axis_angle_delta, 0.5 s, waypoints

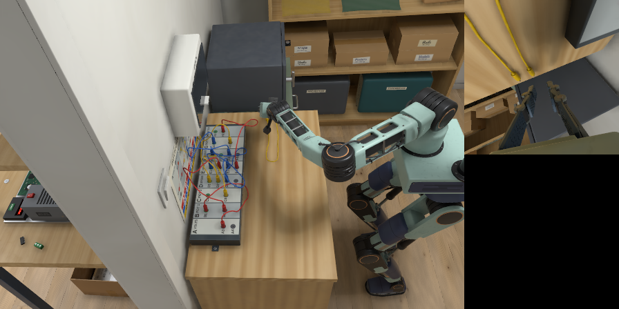R 560 -309 837, 22 -73 -64, 97 11 20, 28. Base. Camera 506 942 2005, 12 -65 -75, -99 -7 -10

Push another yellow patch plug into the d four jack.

position: -0.6 -0.3 -2.7; rotation: -0.58 0.80 0.16 12.5
base: 0.0 0.0 0.0
